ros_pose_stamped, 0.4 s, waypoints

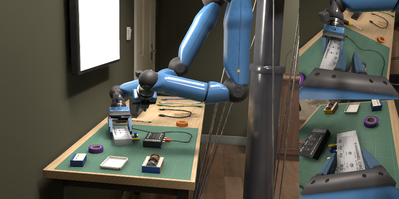R 497 -4 33, -15 77 -62, 98 19 0, 75. L 407 38 151, 15 -76 -63, -98 -20 0, 21. Base. Camera 348 1521 481, 2 -98 -19, -100 -2 1
right_pose: {position: {x: 0.4973, y: -0.0044, z: 0.0331}, orientation: {x: -0.573, y: -0.695, z: -0.277, w: 0.333}}
right_gripper: {position: 0.0748}
left_pose: {position: {x: 0.4074, y: 0.0376, z: 0.1513}, orientation: {x: 0.699, y: -0.574, z: 0.332, w: 0.270}}
left_gripper: {position: 0.0213}
base: {forward: 0.0000, left: 0.0000, turn_left: 0.000}

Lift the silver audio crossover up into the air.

right_pose: {position: {x: 0.4973, y: -0.0044, z: 0.0403}, orientation: {x: -0.574, y: -0.695, z: -0.276, w: 0.333}}
right_gripper: {position: 0.0648}
left_pose: {position: {x: 0.4075, y: 0.0376, z: 0.1513}, orientation: {x: 0.699, y: -0.574, z: 0.332, w: 0.270}}
base: {forward: 0.0001, left: -0.0002, turn_left: 0.000}
